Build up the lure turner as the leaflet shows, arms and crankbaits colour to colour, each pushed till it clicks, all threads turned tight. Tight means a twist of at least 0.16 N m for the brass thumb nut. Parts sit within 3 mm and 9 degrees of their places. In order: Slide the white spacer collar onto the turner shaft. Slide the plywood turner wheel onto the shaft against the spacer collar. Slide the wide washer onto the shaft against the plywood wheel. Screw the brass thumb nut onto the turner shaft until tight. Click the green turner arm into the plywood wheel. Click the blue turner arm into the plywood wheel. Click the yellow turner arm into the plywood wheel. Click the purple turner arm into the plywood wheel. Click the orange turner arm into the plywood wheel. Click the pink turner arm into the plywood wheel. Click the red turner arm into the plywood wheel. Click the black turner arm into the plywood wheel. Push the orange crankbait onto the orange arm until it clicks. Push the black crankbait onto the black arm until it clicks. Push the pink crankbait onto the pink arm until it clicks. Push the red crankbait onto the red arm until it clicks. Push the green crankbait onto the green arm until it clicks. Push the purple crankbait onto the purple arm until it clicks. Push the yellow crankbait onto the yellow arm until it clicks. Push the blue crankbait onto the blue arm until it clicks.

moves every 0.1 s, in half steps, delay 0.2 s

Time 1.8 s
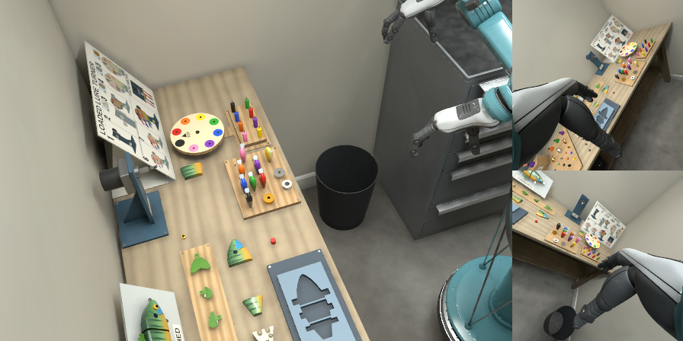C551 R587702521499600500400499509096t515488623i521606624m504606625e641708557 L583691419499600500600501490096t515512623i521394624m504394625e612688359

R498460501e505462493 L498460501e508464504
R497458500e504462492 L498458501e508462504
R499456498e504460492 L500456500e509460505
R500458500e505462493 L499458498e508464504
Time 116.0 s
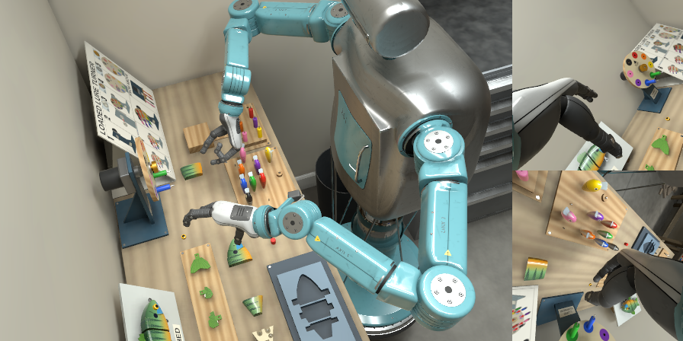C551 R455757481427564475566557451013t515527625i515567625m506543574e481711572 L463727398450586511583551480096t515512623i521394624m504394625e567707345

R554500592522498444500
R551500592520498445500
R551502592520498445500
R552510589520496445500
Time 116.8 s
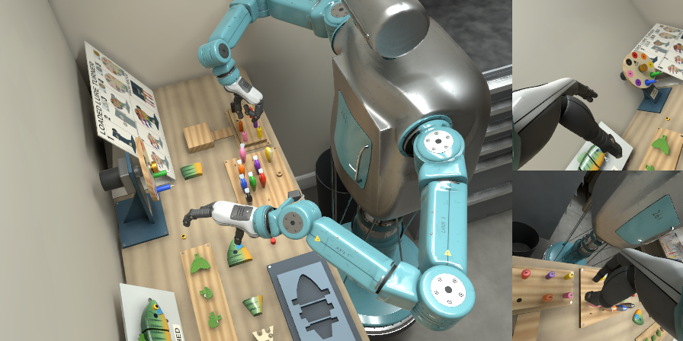C551 R480762517491600497593507464013t515527625i515567625m506543574e492708587 L463727398450586510583551480096t515512623i521394624m504394625e567707345

R515570509
R504560502
R500546500
R500530500
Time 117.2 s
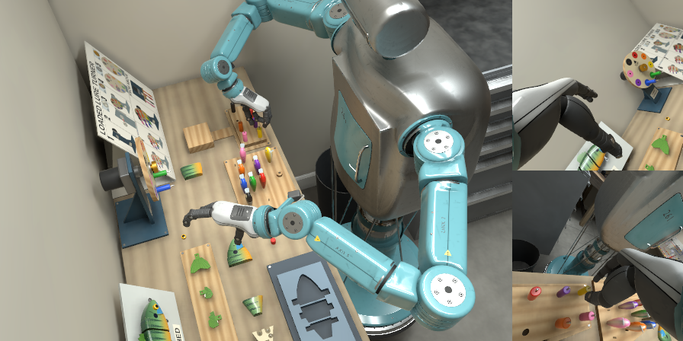C551 R484776520500600500594500465013t515527625i515567625m506543574e492713586 L463727398450586510583551480096t515512623i521394624m504394625e567707346

R500514500
R500506500
hold
hold
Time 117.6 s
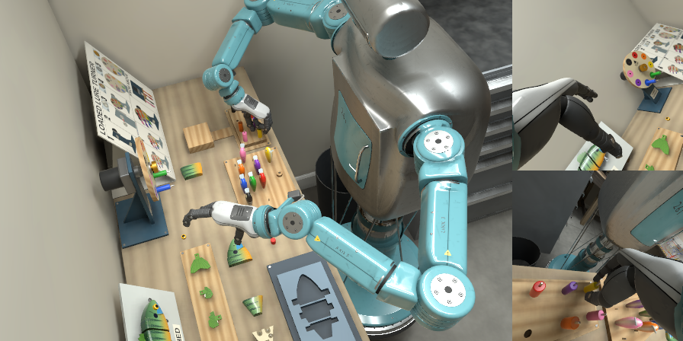C551 R484780520500600500594500465013t515527625i515567625m506543574e492715585 L463727398450586510583551480096t515512623i521394624m504394625e567707346

hold
Rt500507500i500495500
hold
Rt500507500i500495500
Rt500506500i500495500
Rt500506499i500495500
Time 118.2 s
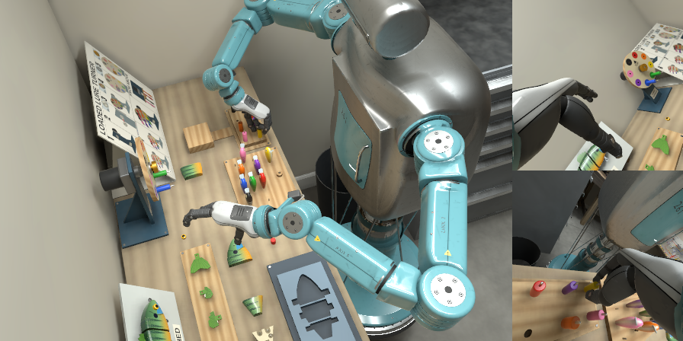C551 R484780520500600500594500465006t515532625i515563626m506544574e492715585 L463727398450586510583551480096t515512623i521394624m504394625e567707346

Rt500502499i500498499
Rt501507498i501493498m500500499
Rt501512496i502488496m500500497
Rt502516495i503486495
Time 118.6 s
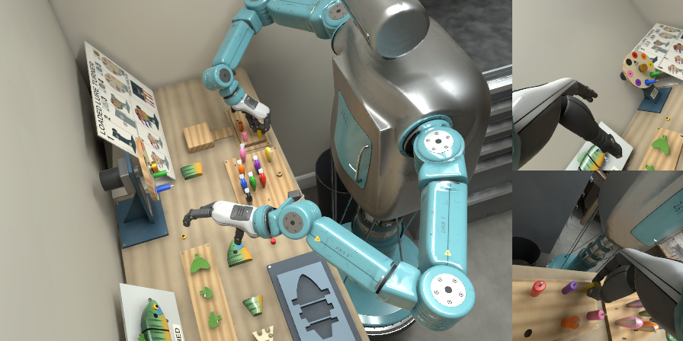C551 R484780520500600500594500465002t515535625i515561626m506544574e492715585 L463727398450586510583551480096t515512623i521394624m504394625e567707346

Rm500500497
R500490500i502486495m500500497
R500474500m500500497
R499458498498502507500m500500497
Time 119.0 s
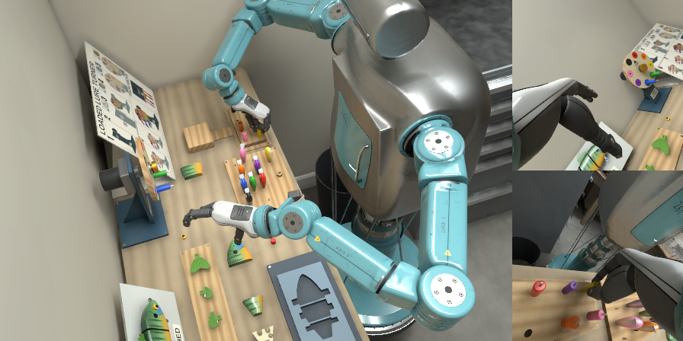C551 R484780520500600500594500465000t515536625i517560625m506544571e492715585 L463727398450586510583551480096t515512623i521394624m504394625e567707346

R493446498494502518500
R488436494490502532500m500500497
R481434489487504541500
R470440478484504547500m500500497
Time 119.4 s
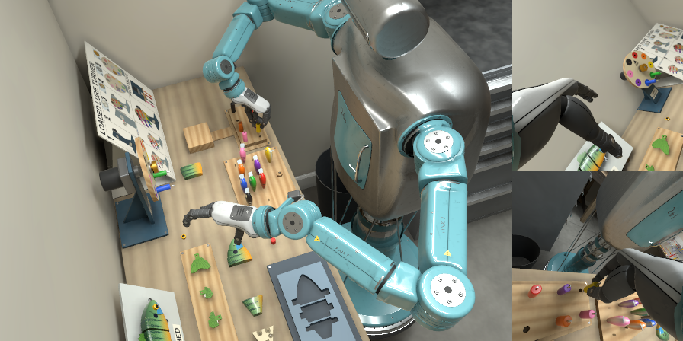C551 R483771520491600497593507464001t515536625i516559625m506544568e495710589 L463727398450586510583551480096t515512623i521394624m504394625e567707346

R455452464482504551500
R444466450482504554500m500501497e498484501
R435476439480504555500
R430484433479502553500
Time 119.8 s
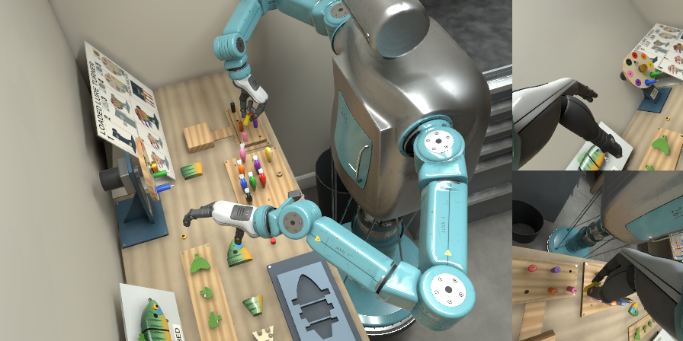C551 R474759514457589487584534459001t515536625i516559625m506544565e498706592 L463727398450586510583551480096t515512623i521394624m504394625e567707346

R426488431479502553500
R426490431480502555500
R425492430480502555500
R426492431480502552500
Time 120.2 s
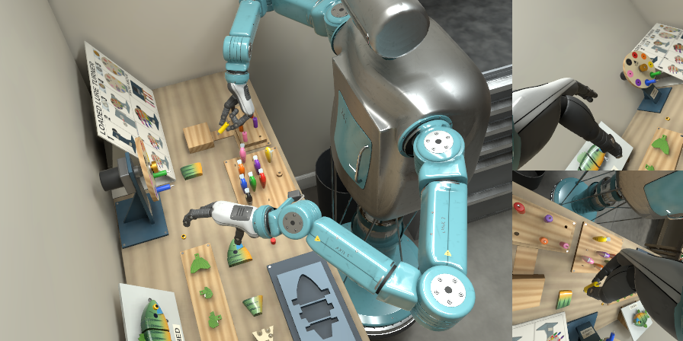C551 R458755500427564477565557450001t515536625i516559625m506545563e493708588 L463727398450586510583551480096t515512623i521394624m504394625e567707345

R429494434481502549500
R431494440481502546500
R433496446483502542500
R435498452485502535500
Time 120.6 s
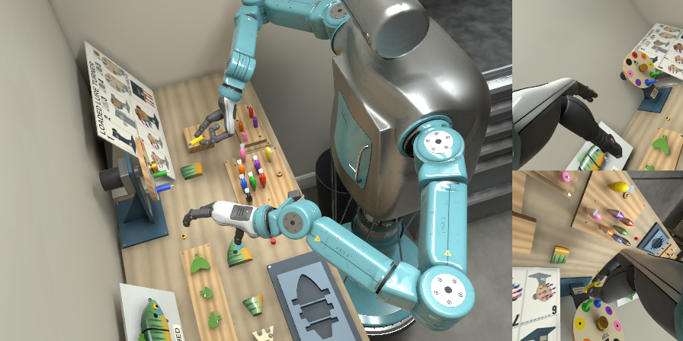C551 R442751485409530472541569441001t515536625i516559625m506545563e487716580 L463727398450586510583551480096t515512623i521394624m504394625e567707345

R440502461490500529500
R449504472494500521500
R458504483496500514500
R471502490
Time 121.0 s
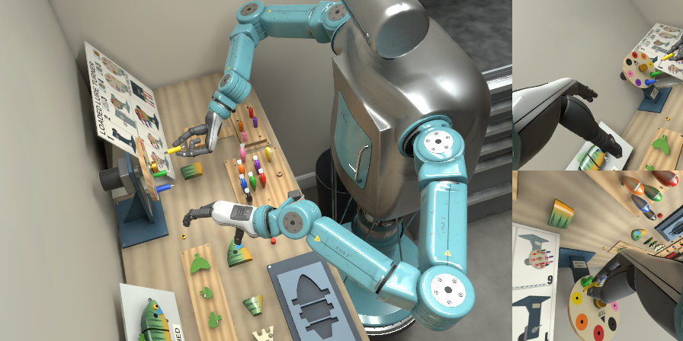C551 R429749476405505470524571434001t515536625i516559625m506545563e485723573 L463727398450586510583551480096t515512623i521394624m504394625e567707345

R483502495
hold
hold
hold
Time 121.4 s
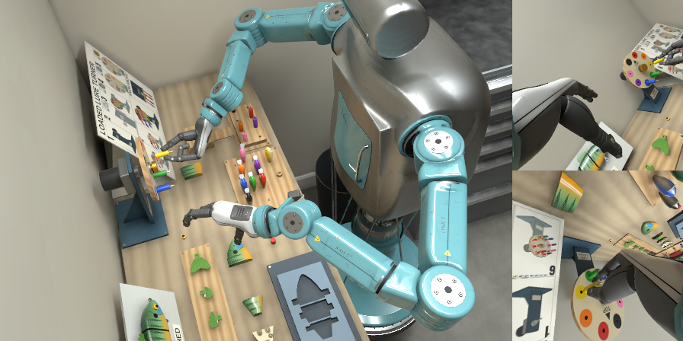C551 R424749474404500470521571433001t515536625i516559625m506545563e484724571 L463727398450586510583551480096t515512623i521394624m504394625e567707345

R498502501
R496500501500502500500
R493500501
R492500499
R490500498
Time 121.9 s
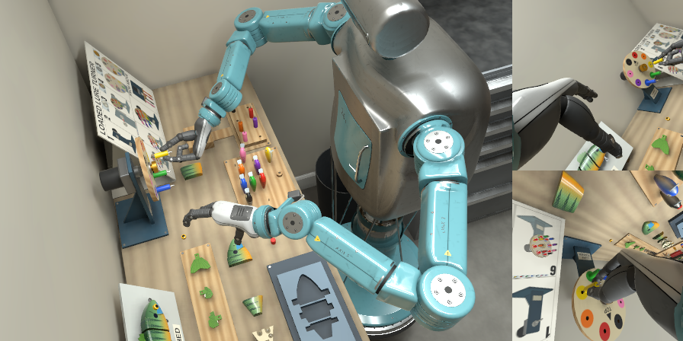C551 R423749474404500471521571432001t515536625i516559625m506545563e484724570 L463727398450586510583551480096t515512623i521394624m504394625e567707345

R492500496
R492500496
R490500498
R490500498
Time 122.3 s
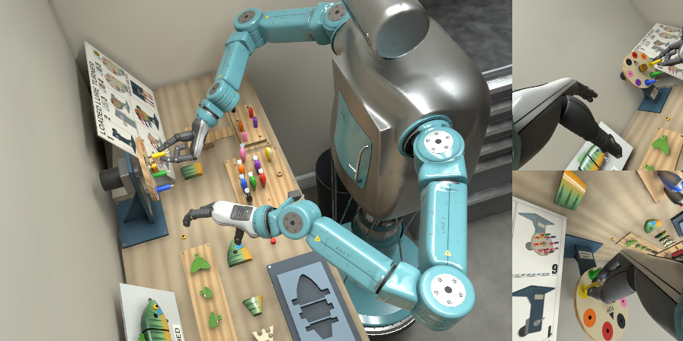C551 R421750474404500471521571432001t515536625i516559625m506545563e483724570 L463727398450586510583551480096t515512623i521394624m504394625e567707345

R487500497
R487500497
R497502500500500500500
R498500501
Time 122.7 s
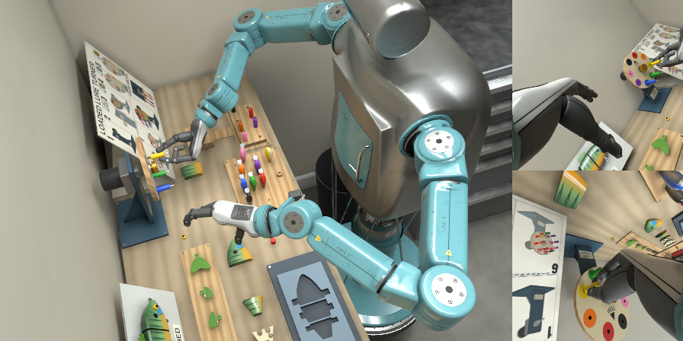C551 R421750473404501471521571432001t514536625i516559625m506545563e483724569 L464727398450586510583552480096t515512623i521394624m504394625e567707346

R496500501
hold
Rt503515495
hold
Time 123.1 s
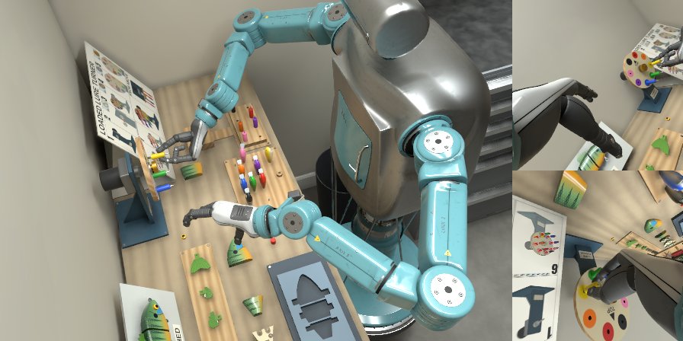C551 R421750473404501471521571433001t514536625i516559625m506545563e483724569 L463727398450586510583551480096t515512623i521394624m504394625e567707345

hold
R498498501
R503498503
R507500502
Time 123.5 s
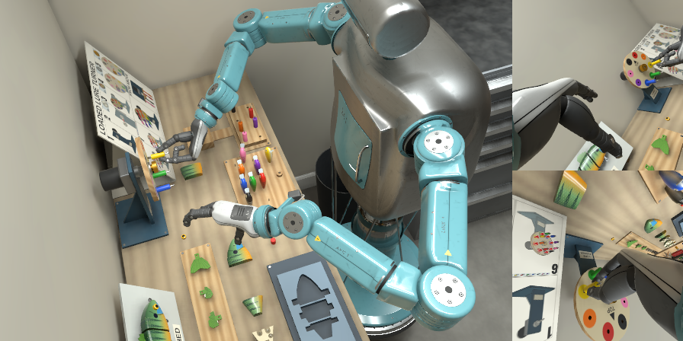C551 R421750473404501471521571433001t515536625i516559625m506545563e483724570 L463727398450586510583551480096t515512623i521394624m504394625e567707345

R511502504
R508500504
hold
hold
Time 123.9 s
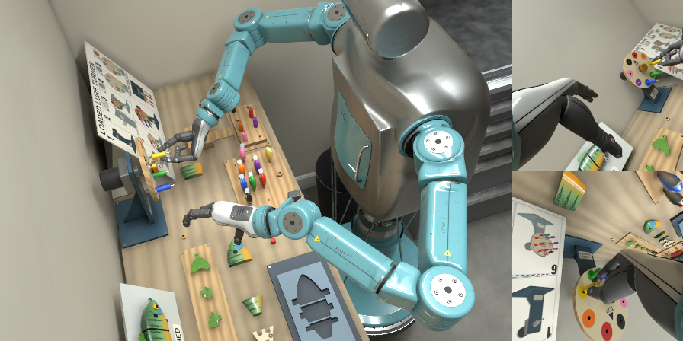C551 R423750474404501471521571432001t515536625i516559625m506545563e484724571 L463727398450586510583551480096t515512623i521394624m504394625e567707345

hold
hold
R499498498498498501500
R495498497500496503500
R492498496
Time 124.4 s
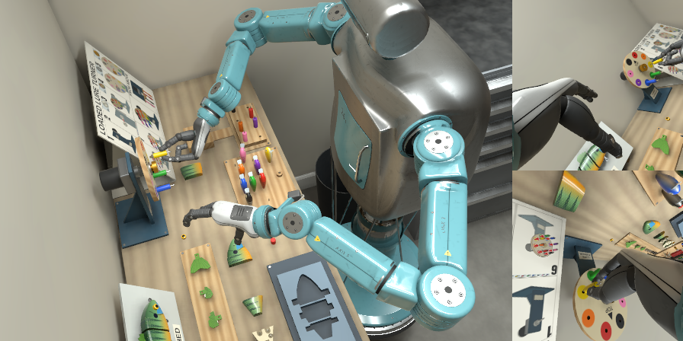C551 R423749474404500470521571432001t515536625i516559625m506545563e484724571 L463727398450586510583551480096t515512623i521394624m504394625e567707345

R492500496
R490500498
R490500498
R492498496
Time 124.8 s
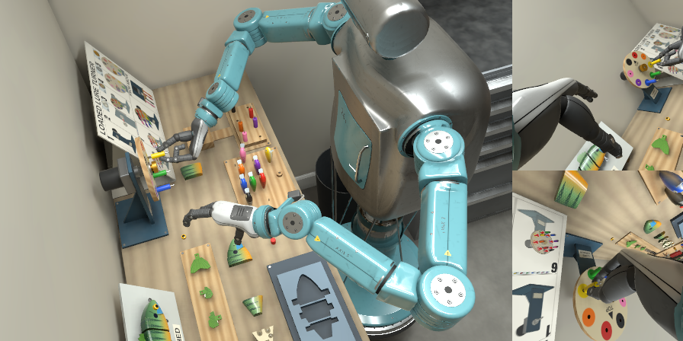C551 R421749473405499469521571433001t515536625i516559625m506545563e483723570 L463727398450586510583551480096t515512623i521394624m504394625e567707345

R492500496
R492500496
R493500498
hold
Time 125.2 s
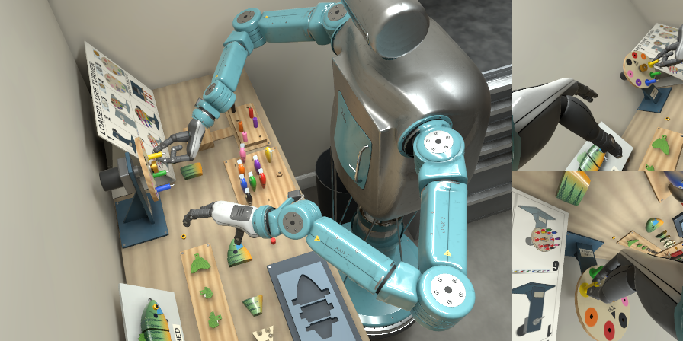C551 R419749473405499469521571433001t515536625i516559625m506545563e483723569 L463727398450586510583551480096t515512623i521394624m504394625e567707346

hold
R492500499
R486500499t503523491i504479492
R482500499t504528487i505474488
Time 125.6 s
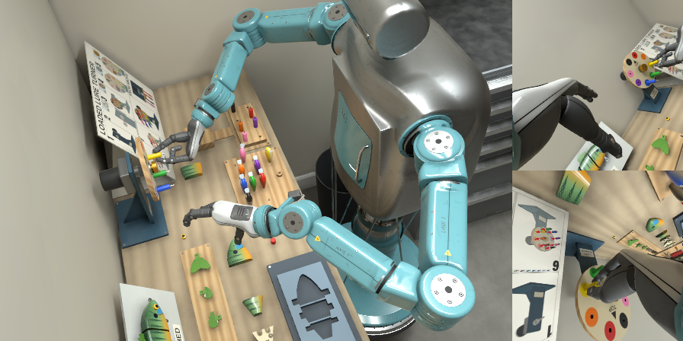C551 R419749473405499469521571433001t515536625i516559625m506545563e483723569 L463727398450586510583551480096t515512623i521394624m504394625e567707346

R476500499i504473487
R472500497
R469500497t504527488
hold
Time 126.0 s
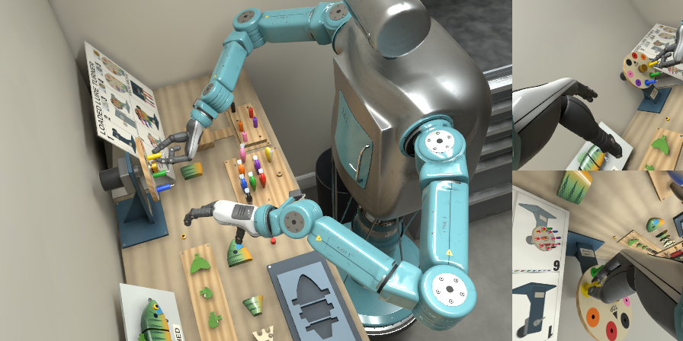C551 R418749473405500469522571433000t514537624i516559625m506545563e482723568 L464727398449586510583552480096t515512623i521394624m504394625e567707346

hold
hold
hold
hold
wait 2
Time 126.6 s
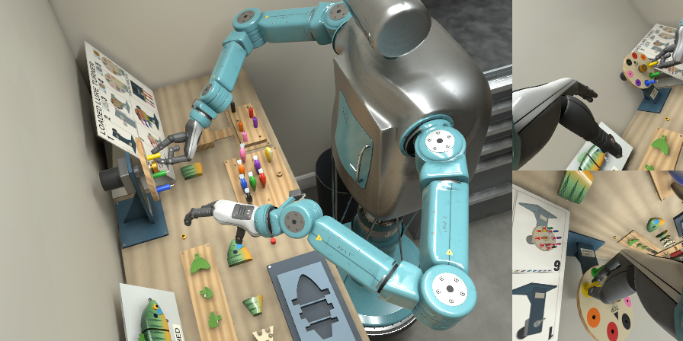C551 R418750473405500468522571433000t514537624i516559625m506545563e482723568 L464727398449586510583552480096t515512623i521394624m504394625e567707346

hold
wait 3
R490496500t503520492i503481492
R504496502t501506498i501494498
R508498501t500499500i500501500
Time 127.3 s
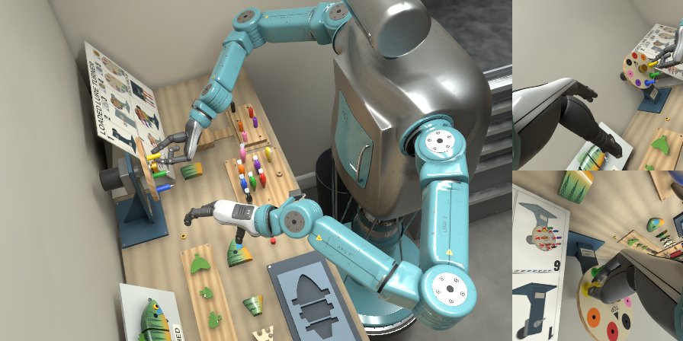C551 R418750473405500468522571433000t514537624i516559625m506545563e482723569 L464727398449586510583552480096t515512623i521394624m504394625e567707345

R508500501t500499500
R510500502t500499500i500501500
R511500504t500498500i500501500
R522500508t501492500i500506500m500500502
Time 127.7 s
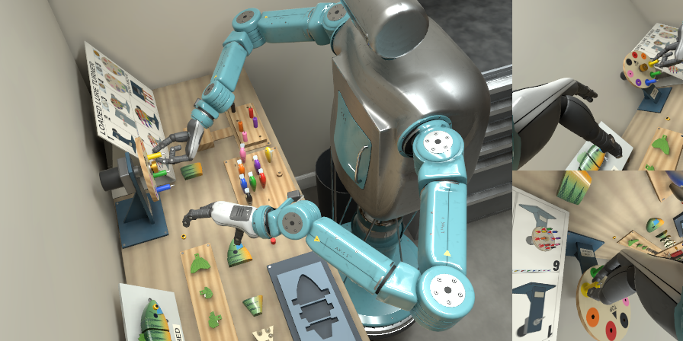C551 R419749473405499469521571433004t514535624i516561625m506545563e483723569 L463727398450586510583551480096t515512623i521394624m504394625e567707345

R534500511500500497500i499507500m500499505
R547498513504500489500i499505500m500497506
R554496518506500479500i499501500m500499508
R555498530512500467500i500499500m500498504
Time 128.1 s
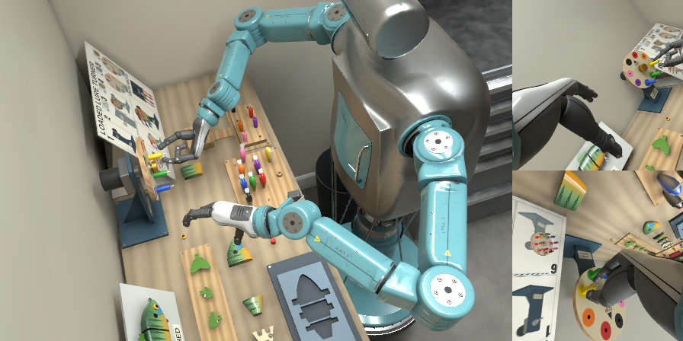C551 R425749475405501469522571433013t515528624i516567625m506544566e485723573 L463727398450586510583551480096t515512623i521394624m504394625e567707345

R555500543517500458500m500500502
R557502557521498452500i500499500m500500502
R560506567521498447500
R560508575522498444500
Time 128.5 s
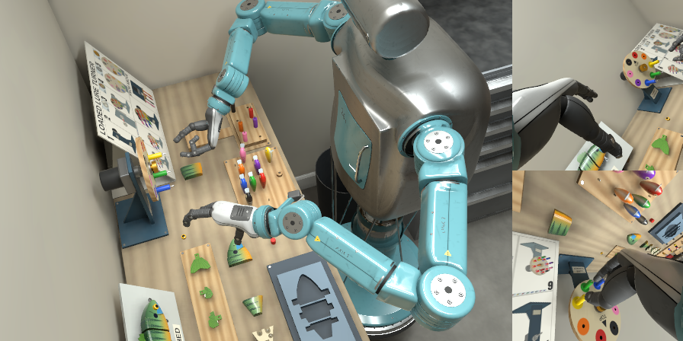C551 R437750482408527471540569440013t515527624i515567625m507542571e486713579 L463727398450586510583551480096t515512623i521394624m504394625e567707345

R560508577522498444500m500501501
R559508579520498445500m500501501
R559510579520498445500
R557510577520498445500
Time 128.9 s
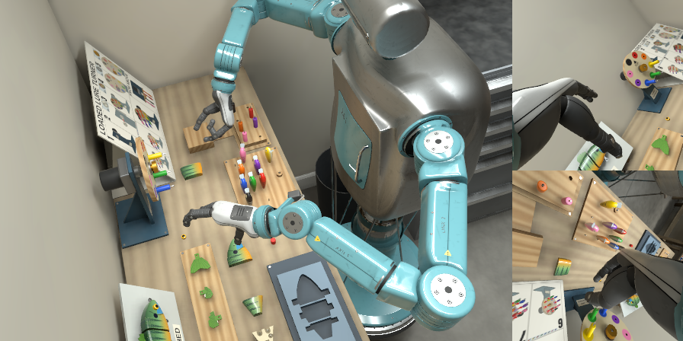C551 R450753498426563476565557450013t515527624i515567625m507543573e491706586 L463727398450586511583551480096t515512623i521394624m504394625e567707345

R557510577520496445500
R557512577520496445500
R557516577520496445500
R555522574520496445500
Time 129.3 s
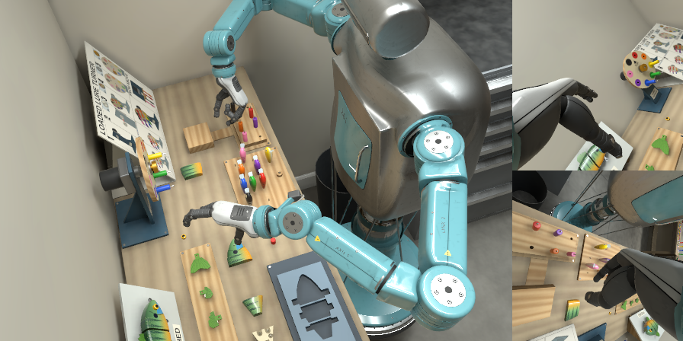C551 R464756514456589485584535459013t515527624i515567625m507543574e495705591 L463727398450586510583551480096t515512623i521394624m504394625e567707345

R553532565518498449500
R545552546515498462500
R537570527510498474500e500518497
R523574512504498486500e495514494
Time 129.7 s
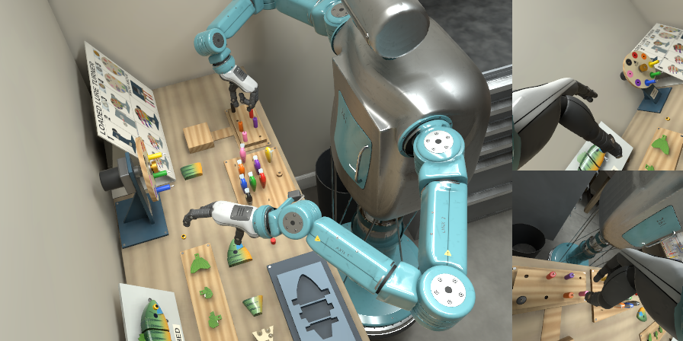C551 R476762529491600497593507463013t515527624i515567625m507543574e497707592 L463727398450586510583551480096t515512623i521394624m504394625e567707345

R509566505e495516494
R500552500
R499536498
R500522500
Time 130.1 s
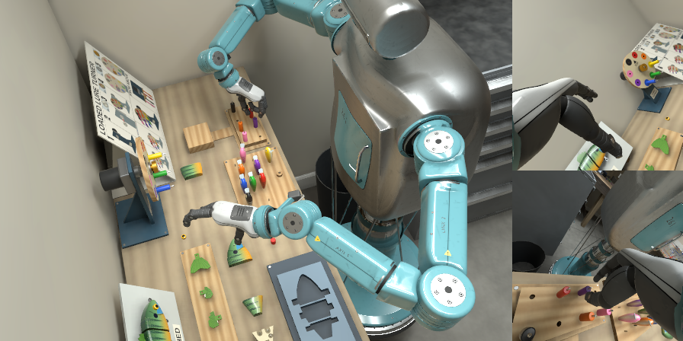C551 R481776531500600500594500465013t515527624i515567625m507543574e496711591 L463727398450586510583551480096t515512623i521394624m504394625e567707345

R500510500
hold
hold
R500500500t501502500i500497500
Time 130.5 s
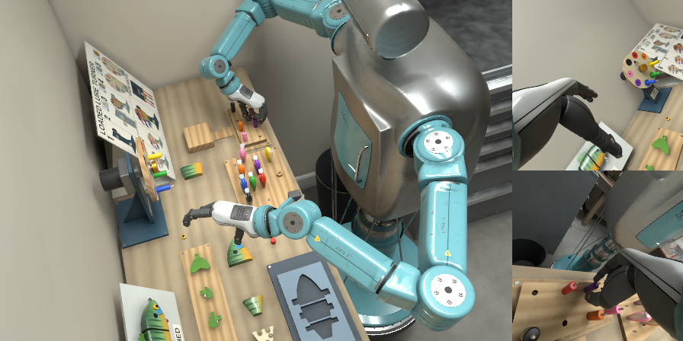C551 R481780531500600500594500465013t515527624i515567625m507543574e496712590 L463727398450586510583551480096t515512623i521394624m504394625e567707345

Rt500504500i500495500
Rt500504500i500495500
Rt500504500i500495500
Rt500504500i500494500
Ri501494500
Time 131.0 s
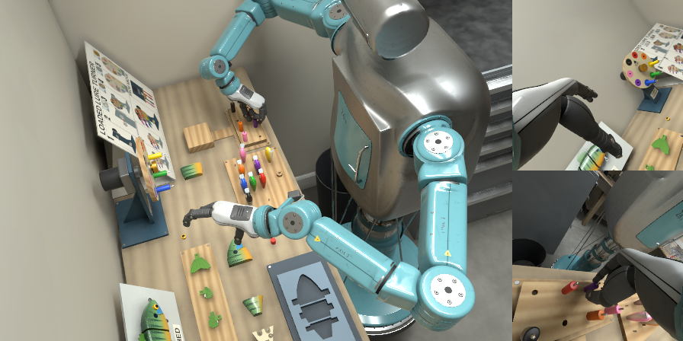C551 R481780531500600500594500465007t515531624i515562626m507543574e496712590 L463727398450586510583551480096t515512623i521394624m504394625e567707345

Rt500504500i501494500
Rt500502499i501496498
Rt501508497i502491496m500500498
Rt501513495i502487494m500500497
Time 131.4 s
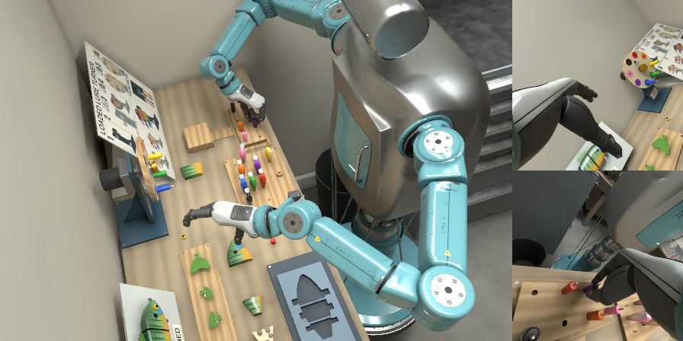C551 R481780531500600500594500465003t515532625i516558626m507543574e496712590 L463727398450586510583551480096t515512623i521394624m504394625e567707345

R500498500t502515495i502487495m500500497
R500484500m500500497
R497468500t502513496m500500497
R489452496498502507500m500500497
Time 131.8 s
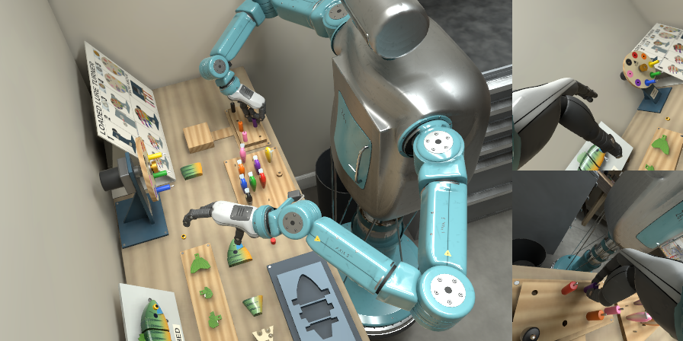C551 R481779531500600500594500465002t515534624i516557625m507544570e496712590 L463727398450586510583551480096t515512623i521394624m504394625e567707345

R478438492497502515500m500500497
R467424485493502523500
R459418474490502532500m500500497
R453430448486502540500
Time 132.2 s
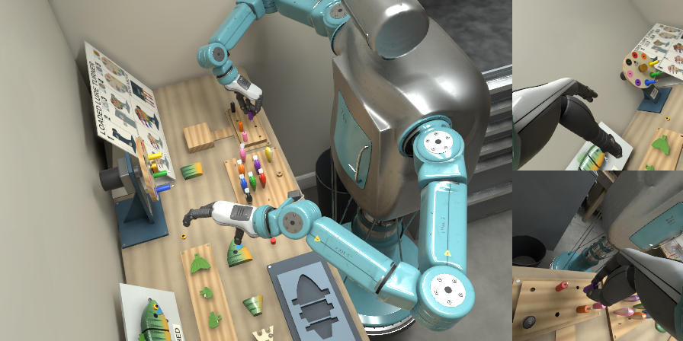C551 R476767530490599497593508463002t515533624i516557625m507544567e498708592 L463727398450586510583551480096t515512623i521394624m504394625e567707345

R454448421484504547500m500500497
R458468400482504551500e474490477
R462482392480504552500e468494470
R463490388480502552500m500501499
